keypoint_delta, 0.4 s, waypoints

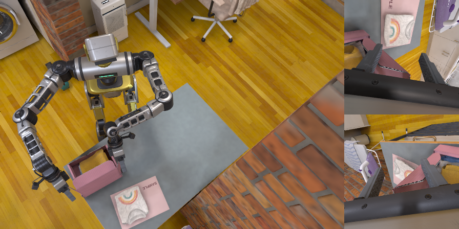R -366 1315 185, 40 78 -48, -55 62 56, 73. L -132 1315 328, 23 78 -58, 25 -62 -74, 73. Base. Camera 1546, 8 90 42, 100 -8 0

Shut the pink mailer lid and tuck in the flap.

R507500509497502502502497497 L490500498499500500499500500 B500500500
